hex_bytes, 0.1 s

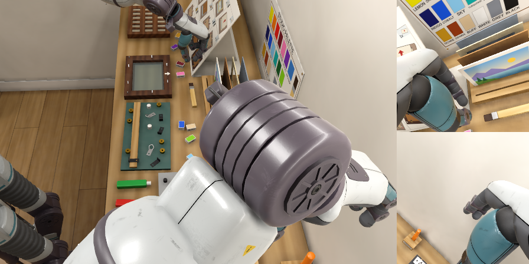R 163 447 233, 0 100 0, 94 0 34, 119, tips 21 -14 152, 30 130 154, 6 130 155. L 8 860 1056, -9 100 -2, -93 -9 -35, 0, tips 22 -46 152, 24 -72 153, 9 -55 93. Base. Camera 988, 3 76 64, 100 -4 0

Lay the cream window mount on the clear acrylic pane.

8008008008008008000008008008008008008008008008008BB76678C85581E800FFF7EC8B983C7DE73A8328007FA831800800800
